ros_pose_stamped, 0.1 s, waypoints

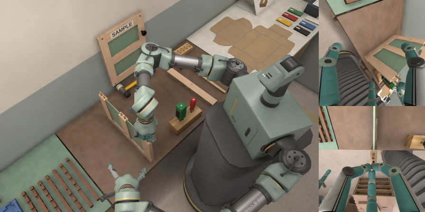R 481 -99 288, 6 4 -100, -99 9 -6, 4, tips 0 -10 146, 9 5 146, -9 5 146. L 611 28 239, 0 -59 -81, 57 -66 49, 142, tips 0 82 147, 72 -42 146, -72 -42 146. Base. Camera 539 349 1233, -14 -52 -84, -95 31 -3
right_pose: {position: {x: 0.4814, y: -0.0986, z: 0.2884}, orientation: {x: -0.676, y: 0.736, z: -0.006, w: 0.038}}
right_gripper: {position: 0.0038}
right_thumb: {thumb_x: 0.0000, thumb_y: -0.0098, thumb_z: 0.1459}
right_index: {index_x: 0.0089, index_y: 0.0047, index_z: 0.1459}
right_middle: {middle_x: -0.0085, middle_y: 0.0050, middle_z: 0.1460}
left_pose: {position: {x: 0.6114, y: 0.0277, z: 0.2386}, orientation: {x: 0.908, y: 0.281, z: -0.092, w: 0.297}}
left_gripper: {position: 0.1421}
left_thumb: {thumb_x: 0.0000, thumb_y: 0.0820, thumb_z: 0.1465}
left_index: {index_x: 0.0716, index_y: -0.0416, index_z: 0.1463}
left_middle: {middle_x: -0.0716, middle_y: -0.0415, middle_z: 0.1465}
base: {forward: 0.0000, left: 0.0000, turn_left: 0.000}

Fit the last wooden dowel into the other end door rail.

right_pose: {position: {x: 0.4796, y: -0.0978, z: 0.2775}, orientation: {x: -0.677, y: 0.736, z: -0.005, w: 0.028}}
right_gripper: {position: 0.0000}
right_thumb: {thumb_x: 0.0000, thumb_y: -0.0058, thumb_z: 0.1441}
right_index: {index_x: 0.0038, index_y: 0.0017, index_z: 0.1429}
right_middle: {middle_x: -0.0034, middle_y: 0.0019, middle_z: 0.1431}
left_pose: {position: {x: 0.6116, y: 0.0277, z: 0.2385}, orientation: {x: 0.907, y: 0.285, z: -0.093, w: 0.297}}
left_thumb: {thumb_x: 0.0000, thumb_y: 0.0816, thumb_z: 0.1469}
left_index: {index_x: 0.0715, index_y: -0.0415, index_z: 0.1464}
left_middle: {middle_x: -0.0713, middle_y: -0.0417, middle_z: 0.1464}
base: {forward: -0.0003, left: -0.0004, turn_left: 0.001}
